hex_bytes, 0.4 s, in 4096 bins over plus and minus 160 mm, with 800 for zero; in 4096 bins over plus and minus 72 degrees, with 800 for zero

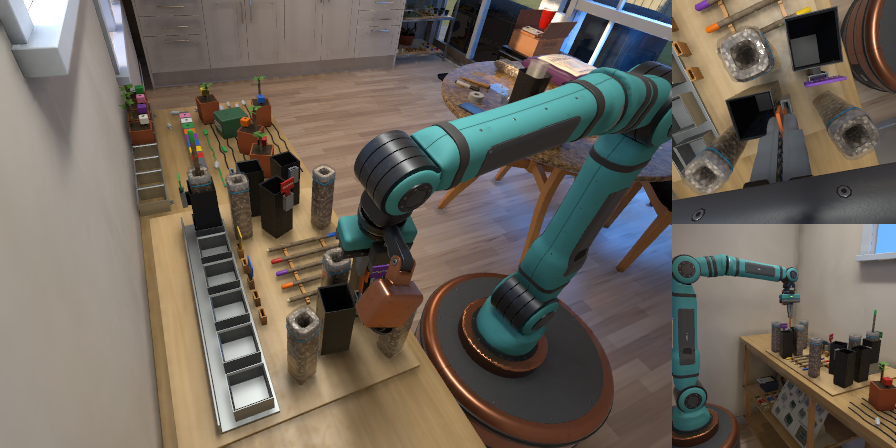R 86 489 435, -4 98 17, 97 0 25, 2. Camera 1490, 5 67 74, 100 -8 0

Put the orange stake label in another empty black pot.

7B580598F800800800FED
